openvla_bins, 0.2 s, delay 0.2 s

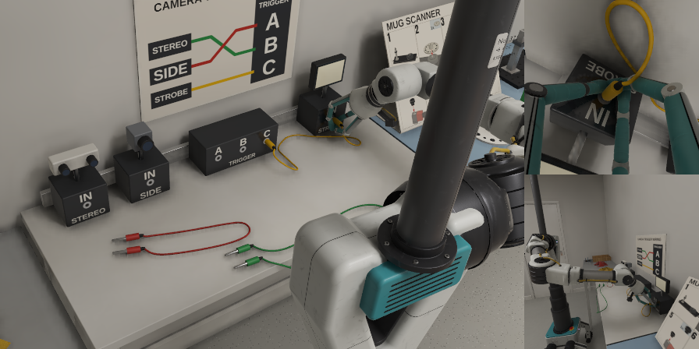R 185 -139 1679, -41 23 88, -83 31 -47, 12, tips 0 -11 197, 4 -5 196, 18 7 193. Camera 995, 7 -76 -64

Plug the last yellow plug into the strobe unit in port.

133 130 116 130 126 128 39 128 128 128 126 129 128 124 126 128
